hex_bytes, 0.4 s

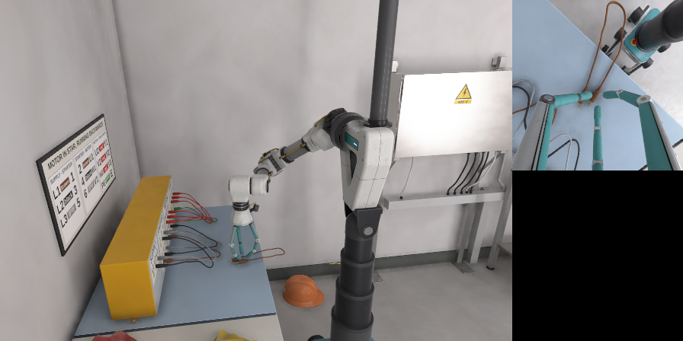R -71 785 1131, 0 100 0, 31 0 -95, 26, tips 0 -19 199, 16 9 199, -17 10 199. Base. Camera 1675, -1 36 93, 100 3 0

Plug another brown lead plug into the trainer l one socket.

7E08058BC800800800DAA800800800800800800800800800800800800
